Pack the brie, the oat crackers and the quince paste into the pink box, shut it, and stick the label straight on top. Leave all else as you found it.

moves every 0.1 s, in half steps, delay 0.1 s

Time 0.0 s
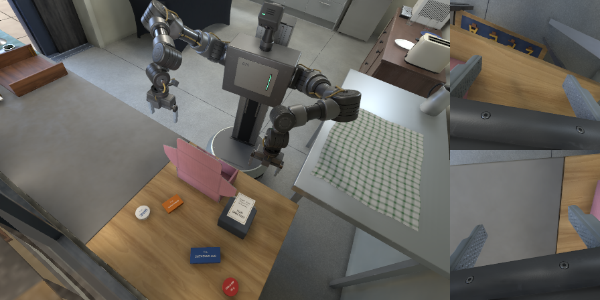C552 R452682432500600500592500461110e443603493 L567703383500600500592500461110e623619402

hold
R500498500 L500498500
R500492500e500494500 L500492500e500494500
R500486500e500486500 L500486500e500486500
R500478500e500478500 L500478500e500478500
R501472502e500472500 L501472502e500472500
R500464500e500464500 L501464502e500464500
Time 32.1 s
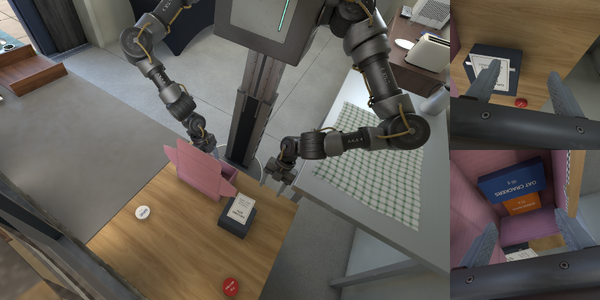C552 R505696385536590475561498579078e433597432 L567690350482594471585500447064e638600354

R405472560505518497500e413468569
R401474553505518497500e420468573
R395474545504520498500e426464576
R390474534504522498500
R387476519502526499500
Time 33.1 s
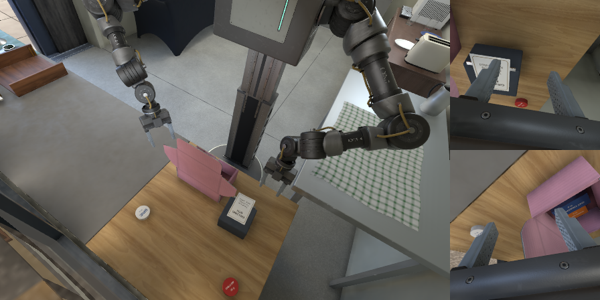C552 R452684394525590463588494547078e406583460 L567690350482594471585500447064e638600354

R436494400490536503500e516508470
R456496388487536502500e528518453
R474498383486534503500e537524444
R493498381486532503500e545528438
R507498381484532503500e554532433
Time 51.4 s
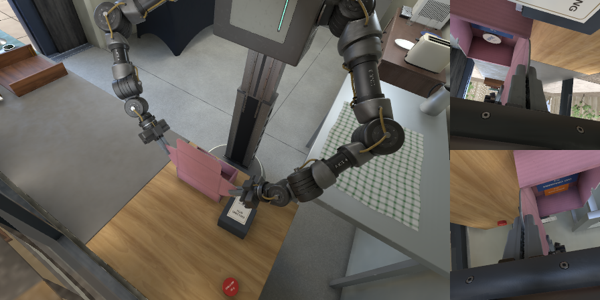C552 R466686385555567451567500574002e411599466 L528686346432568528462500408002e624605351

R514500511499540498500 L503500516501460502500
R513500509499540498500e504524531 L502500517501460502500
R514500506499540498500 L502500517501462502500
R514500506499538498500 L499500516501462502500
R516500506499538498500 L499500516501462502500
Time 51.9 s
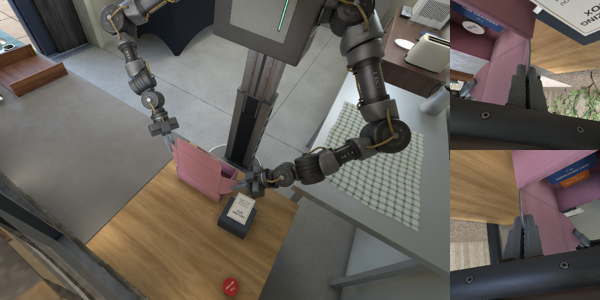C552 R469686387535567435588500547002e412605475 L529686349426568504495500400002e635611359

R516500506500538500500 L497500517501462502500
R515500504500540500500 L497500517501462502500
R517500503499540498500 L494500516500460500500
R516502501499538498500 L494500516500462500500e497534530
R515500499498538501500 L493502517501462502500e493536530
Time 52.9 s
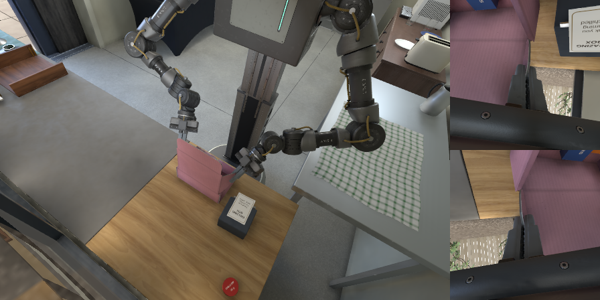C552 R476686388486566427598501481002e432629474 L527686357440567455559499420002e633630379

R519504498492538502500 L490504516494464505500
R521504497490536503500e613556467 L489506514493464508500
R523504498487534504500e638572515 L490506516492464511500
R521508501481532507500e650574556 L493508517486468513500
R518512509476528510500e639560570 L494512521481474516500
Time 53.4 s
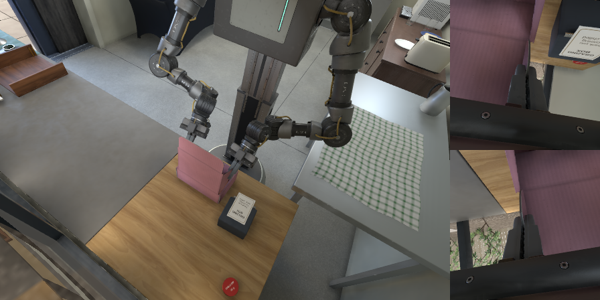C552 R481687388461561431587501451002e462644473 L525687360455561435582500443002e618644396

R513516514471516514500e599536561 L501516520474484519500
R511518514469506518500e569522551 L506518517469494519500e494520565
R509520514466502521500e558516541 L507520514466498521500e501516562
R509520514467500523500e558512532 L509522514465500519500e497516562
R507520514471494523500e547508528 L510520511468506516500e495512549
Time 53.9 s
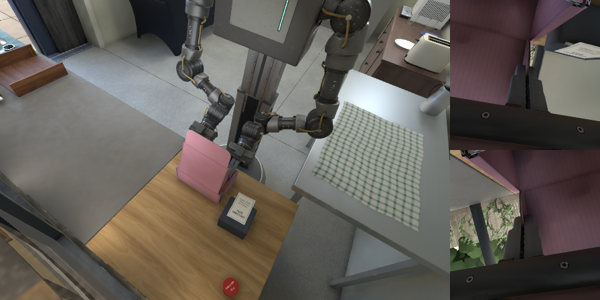C552 R484691391447536423582498442002e481651485 L526691364454536419587502451002e615649411

R504518513477490522500e535504525 L512518510469510510500
R501512511484490517500e521502521 L507514505478510506500
R501510506492492511500e511502514 L504510505486508503500
R501504502496494506500e504500509
L500502500497502499500
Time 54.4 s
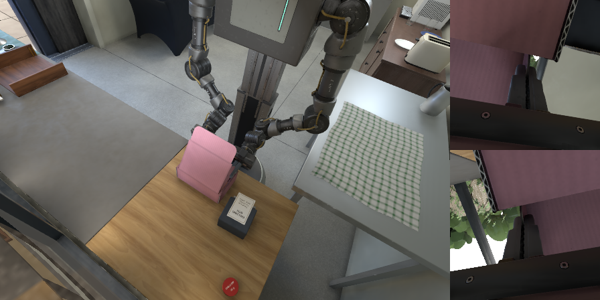C552 R484695394449516416586501448002e486651489 L528695366446516418583498445002e615650415

hold
hold
R502500499500500500516
hold
hold
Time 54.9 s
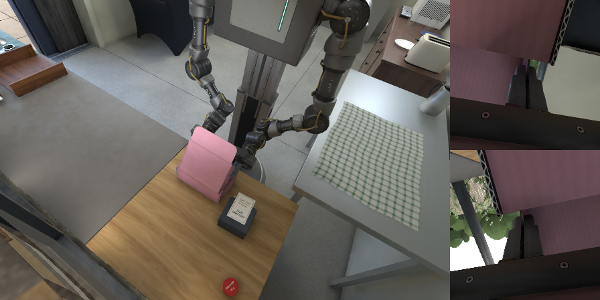C552 R485695394449516415586502449013e487651489 L528695366445516418583498444002e615649415

hold
R502498508
R511496522e509502527
R518494542500498500528e514502551
R524490564e516500574
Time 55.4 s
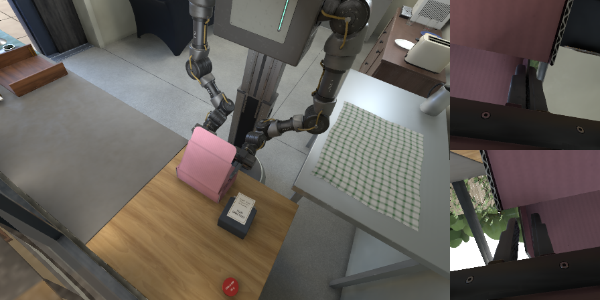C552 R487694397450516415586502449032e488651494 L528695366445517418583498444002e615649415

R500492573502492499500e488494595
R459500571504484498500e441486607
R420506564505478497500e392474597
R405506560507474496500
R404502558509470496500
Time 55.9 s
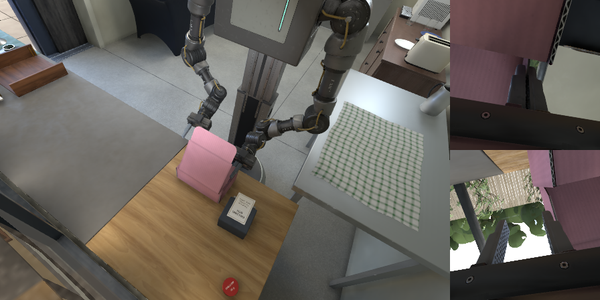C552 R476694414462520410592502461046e471647517 L528695366445516418583498444002e615649415

R408496554509466496500
R414488547510462497500
R425480532511462499500
R436472515509462500500
R454464502510460502500
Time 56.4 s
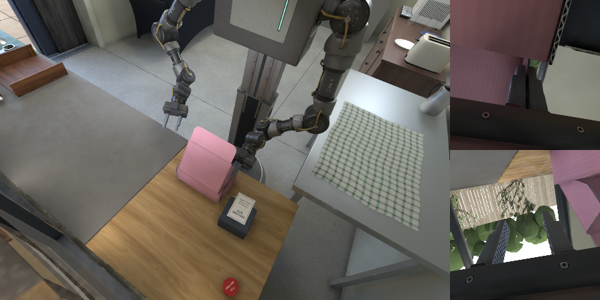C552 R456691424491529405600502491046e437628528 L528695366445516418583498444002e615649415

R472458489512460501500
R484452477512460503500
R500448464513462505500e426432467
R515442453512462507500e435440458
R529440441512462507500
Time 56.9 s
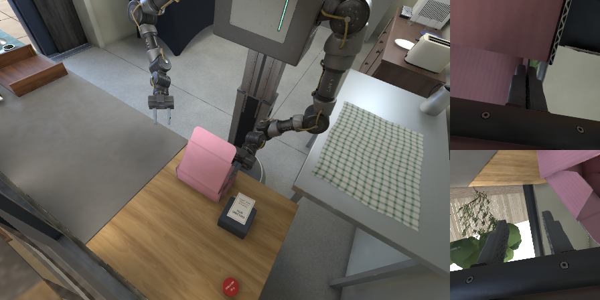C552 R453679418521539410597504525046e417610522 L528695366445516418583498444002e615650415

R541440433513462509500
R554440427516464510500
R562442427516464510500
R570446424516466510500
R572454425517468512500
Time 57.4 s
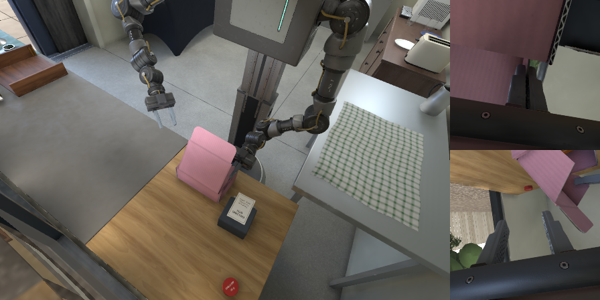C552 R466664400543552426584507553046e409605504 L528695366445516418583498444002e615650415

R578460427517468512500e495490367
R581464429518470514500e504484353
R587472433520470515500
R591480436521470516500
R589490445523472515500
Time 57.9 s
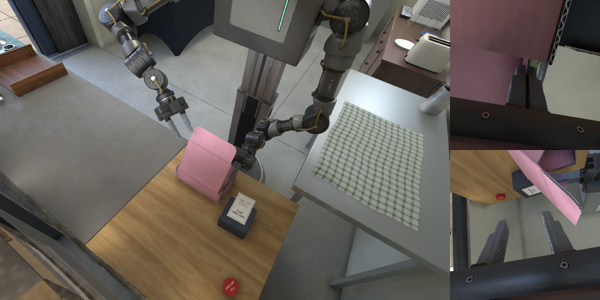C552 R487657383552567447567506574046e411602468 L528695366445517418583498444002e615649415

R585498454523474515500
R571506468520480513500
R551506477514484511500
R531504490508490507500
R512502497
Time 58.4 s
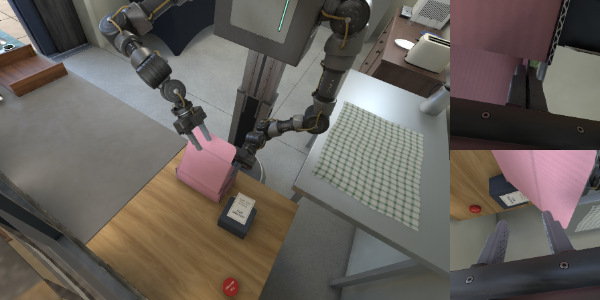C552 R502657375552579466554501584046e423597442 L528695366445516418583498444002e615649415

hold
hold
hold
R507508510
R513520518
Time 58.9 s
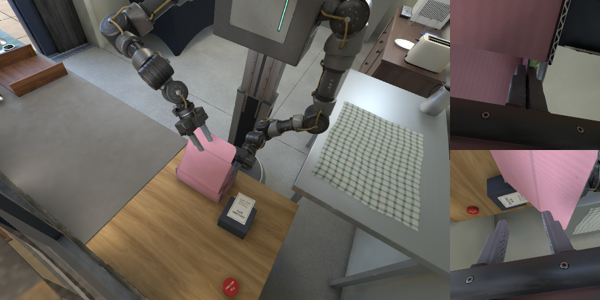C552 R503658375552579467553501585046e423597442 L528695366445516418583498444002e615649415

R518530529e503518512
R520536532500498500500
R519542531498498501500
R515550526
R508560516497500504500
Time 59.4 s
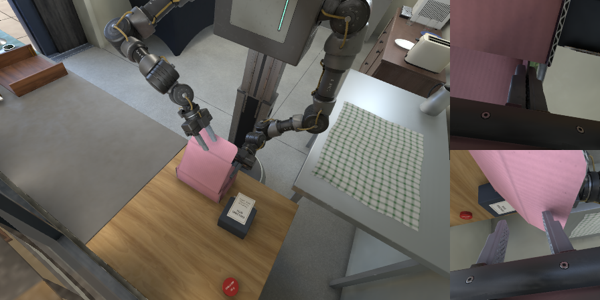C552 R507666382552578467552501585046e425603446 L528695366445516418583497444002e614649415

R501564506
R491562491495500504500
R486556480
R484548477
R487538482497500504500
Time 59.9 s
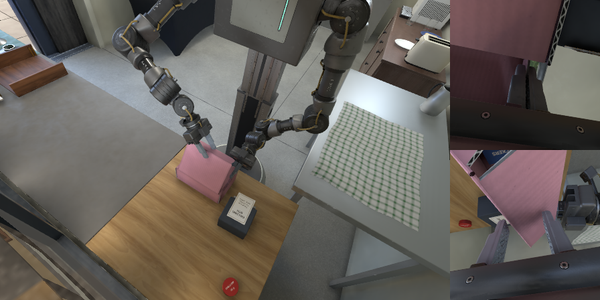C552 R506679380552578465552503585046e428610448 L528695366446516418583497444002e614649415

R491524491
R496512495 L501498502500500500516
hold
hold
hold
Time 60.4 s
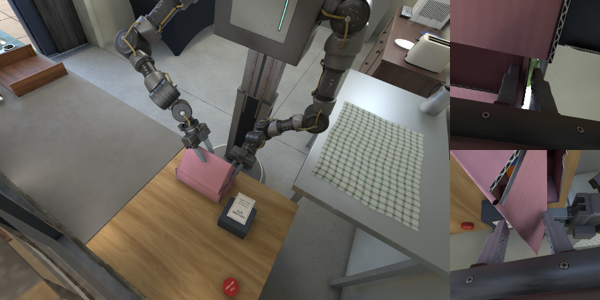C552 R506681379551579464552505585047e429611448 L528695366446516418583498445018e615649415

L501500502
L508498512
L519496526
R501508502495502504500 L534492546e536502538
R504514507488502508500 L541488562498502501500e552500557
R507520514481500511500 L545488560496506493500e562494550
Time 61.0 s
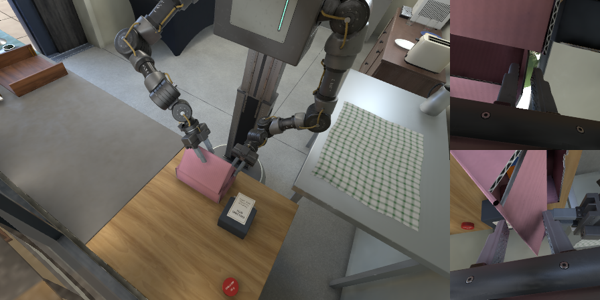C552 R506682379549579463552507585047e429612449 L533694373445516418583498444018e621649422

R511526517474500515500 L543488543492512484500e562486519
R511530519469500519500 L536492520488518475500
R511534519468500520500e513542549 L529496504489520472500
R511536517466500521500e517544549 L524498495488522470500
R510538515466502521500 L522500494488522470500
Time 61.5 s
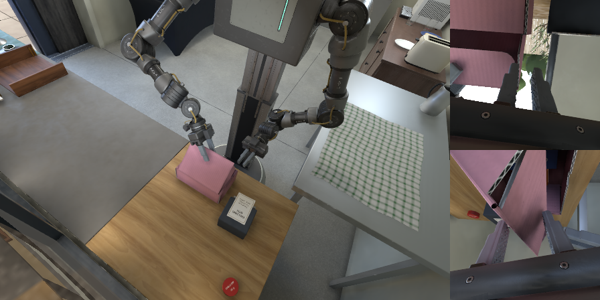C552 R508688383539574444549534580047e431621460 L542692380439521424574480436018e635645419

R507538514468502522500 L522500491487522469500
R504534513473502518504 L522500491487522469522
R503526512 L522500487487522469500
R503518510500500500500 L522500485487522469500
R504510507515500490500 L521500483487522469500
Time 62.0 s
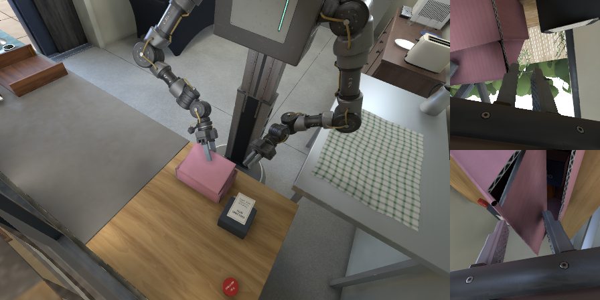C552 R510695387529565430544556570052e437630468 L547692378432530433551455427032e645638408

R504504507528500484500 L520502481488522470500
R505502506535500481500 L521504479488522470500
R504500505536500478500 L520502477488522470500
R504502505536500478500 L518504473487520469500e518466447
R503500505536500478500 L516504468487520469500
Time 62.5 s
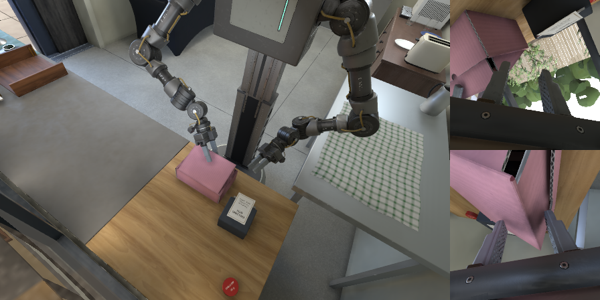C552 R511696388540574446550532580051e433625462 L552692373430542442523437426040e652630396

R503500505535498481500 L513506463487522469500
R500502504531500482511 L511506459490522469500
R504512509524500486500e507488472 L507508454489522468500
R508526512517500489500 L502510450488520470500
R508534512 L497512444488520470500
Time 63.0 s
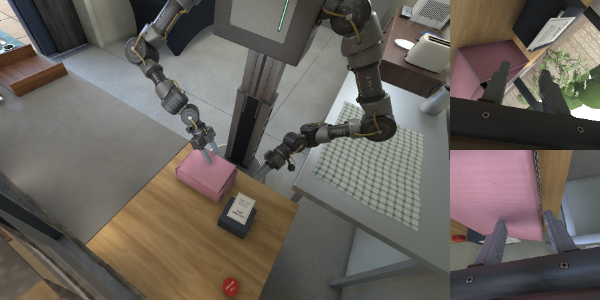C552 R512697390551579465553503585059e434621455 L555694363433555450491427432040e653622383

R503536505 L494514443489518472500
R502524504 L493510450492514479500
L493508463496510487500
R501488502 L498504481498504492500
R497472504500500500460
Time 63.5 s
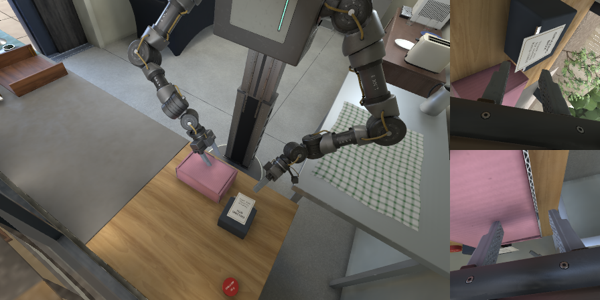C552 R513702391552579467553501585062e436623455 L554696351437563453470426440040e650618376

R478458504500500500460
R453456509500500500460
R421462512500500500460
R403472516500500500460 L498500501
R392478519
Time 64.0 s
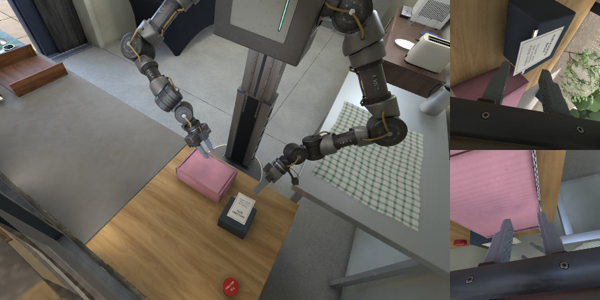C552 R502693393552579467553501585019e425616461 L554696351438563453469426440040e650618376

R392480519e441452540
R400480518
R413482513
R435488512
R453492508
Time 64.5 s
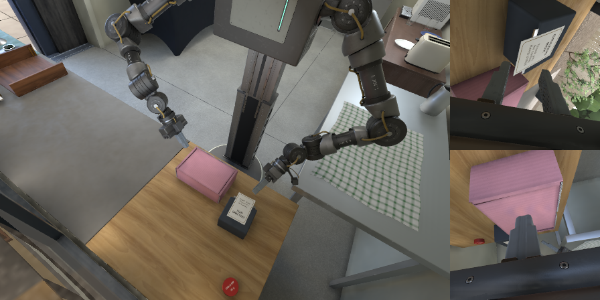C552 R477688397552579467553501585000e413606470 L554696351438563453469426440040e650618376

R476496505
hold
hold
hold
L490510494500502500500
L480520487
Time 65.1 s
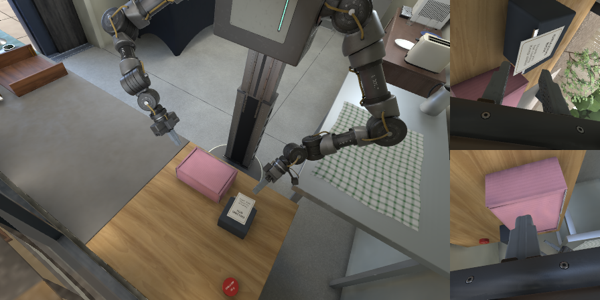C552 R473688398552579467553501585000e412605471 L554697351438563453469426440040e650618375

L471526481
L471528481
L473526482
L480522485500500500460
L488508488
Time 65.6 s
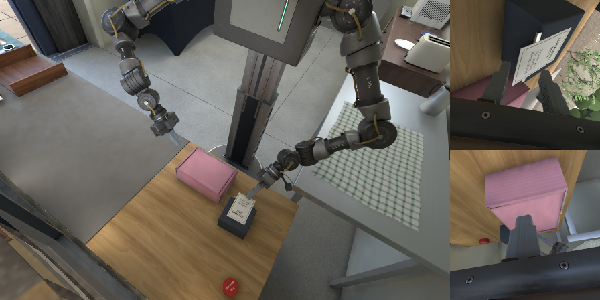C552 R473688398552579467553501585000e412605471 L547703347437563454469426441040e642623375

L495494494
L498488496
L496484493
L496490491
L499504498
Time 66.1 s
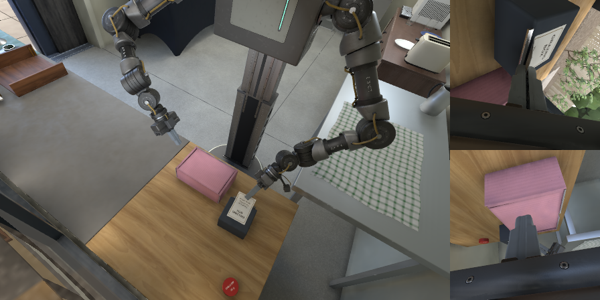C552 R473687399552579467553501585000e412605471 L546700345437562453470425441000e643622374

L499502498
Le496496491
hold
hold
hold
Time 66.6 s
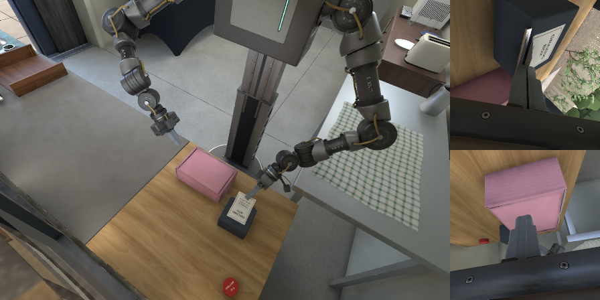C552 R473688398552579467553501585000e412605471 L546700345437563454469425441000e643621373

L498488496
L496474493
L496458491
L495454489
L497452495
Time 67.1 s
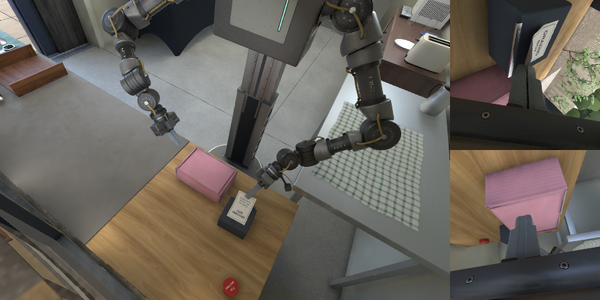C552 R473688398552579467553501585000e412605471 L545695344438563454469426441000e644618371

L496446497
L496438502
L492434511500502500500
L471446532
L447466550500504500500e470518497
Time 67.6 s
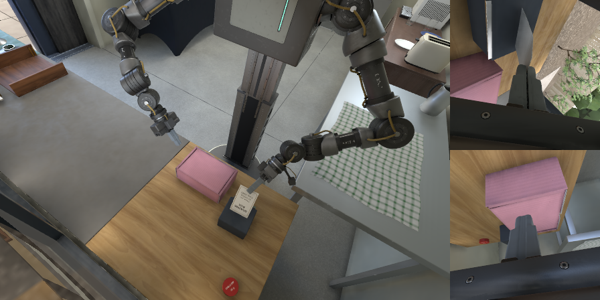C552 R473688398552579467553501585000e412605471 L544680345437563454468426441000e648613368

L425486570500506500500e445544507
L414494575500506500500e432556515
L412500581500506500500e426566525
L414500580e421564530
L421502574500504500500
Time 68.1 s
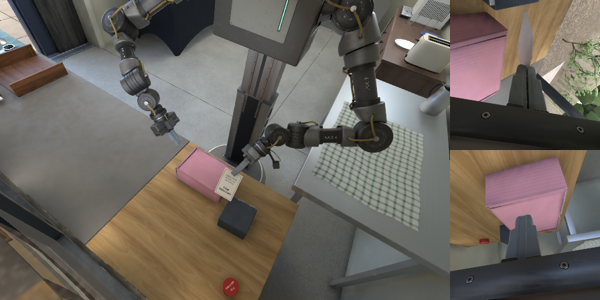C552 R473688398552579467553501585000e412605471 L525677362435563457466426442000e631626372

L427504569500504500500
L436508556
L445510547
L458510536
L469508528
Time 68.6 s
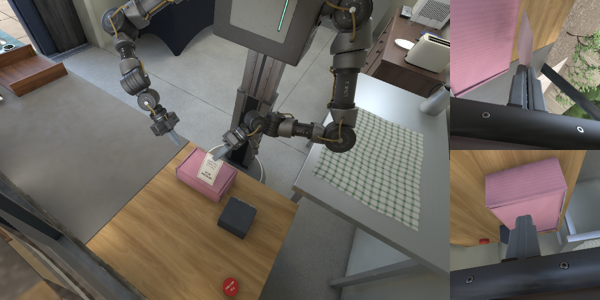C552 R473688398552579467553501585000e412605471 L508679376435563458465426443000e615636381

L483506515
hold
hold
hold
hold
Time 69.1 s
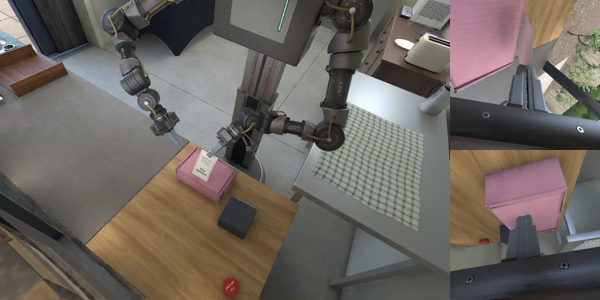C552 R473688398552579467553501585000e412605471 L505680379435563458465426443000e613638382

R510504488 L503514501501502502500
R521506474 L506528504
R537510453 L512536510
R549514436 L514536520500502500500
R561518424 L517536525
